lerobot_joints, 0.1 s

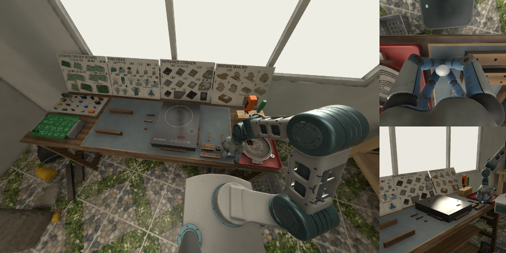R joints 97 -117 26 126 0 28 -21, 336 -56 33, 0 0 -100, 76 65 0, 25, tips 0 -22 156, 22 0 157, 0 22 157, -22 0 157. Torso joints 579. Base. Head 3 55. Camera 12 167 761, 57 3 -82, 5 -100 0
{"j1.pos": 97.2, "j2.pos": -117.1, "j3.pos": 26.4, "j4.pos": 125.6, "j5.pos": -0.2, "j6.pos": 27.9, "j7.pos": -20.7, "grip.pos": 16, "thumb_x.pos": 0.0, "thumb_y.pos": -22.2, "thumb_z.pos": 155.6, "index_x.pos": 21.8, "index_y.pos": 0.0, "index_z.pos": 157.2, "middle_x.pos": 0.0, "middle_y.pos": 22.2, "middle_z.pos": 156.8, "ring_x.pos": -21.9, "ring_y.pos": 0.0, "ring_z.pos": 156.9, "t1.pos": 579.5, "forward.pos": 0.0, "left.pos": 0.0, "turn_left.pos": 0.0, "pan.pos": 3.1, "tilt.pos": 55.1}

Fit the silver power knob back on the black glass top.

{"j1.pos": 96.6, "j2.pos": -116.8, "j3.pos": 20.2, "j4.pos": 125.8, "j5.pos": -0.2, "j6.pos": 33.8, "j7.pos": -20.4, "grip.pos": 7, "thumb_x.pos": 0.0, "thumb_y.pos": 5.0, "thumb_z.pos": 139.3, "index_x.pos": -21.2, "index_y.pos": 0.0, "index_z.pos": 125.7, "middle_x.pos": 0.0, "middle_y.pos": -18.3, "middle_z.pos": 126.8, "ring_x.pos": 19.8, "ring_y.pos": 0.0, "ring_z.pos": 126.0, "t1.pos": 579.6, "forward.pos": 0.0, "left.pos": 0.0, "turn_left.pos": 0.0, "pan.pos": 3.0, "tilt.pos": 55.0}
